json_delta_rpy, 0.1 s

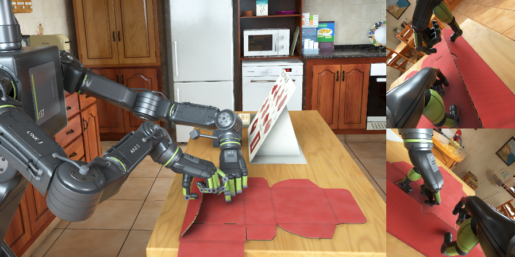R 508 -58 49, 20 2 -98, 98 3 20, 27, tips 16 18 106, 16 77 108, 6 43 74, -10 40 66, -22 39 60. L 561 47 -1, 2 -1 -100, -2 100 -1, 29, tips 16 -17 107, 16 -77 107, 6 -44 75, -10 -40 66, -21 -39 60. Base. Camera 545 -1081 518, -6 96 -27, 100 5 -4

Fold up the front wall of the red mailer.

{"right": {"position": {"x": -16.1, "y": -10.1, "z": 3.1}, "rotation": {"roll": 0.2, "pitch": -1.3, "yaw": 2.7}, "grip": 0.28}, "left": {"grip": 0.34, "index": {"index_x": -0.9, "index_y": -1.8, "index_z": 0.4}}}
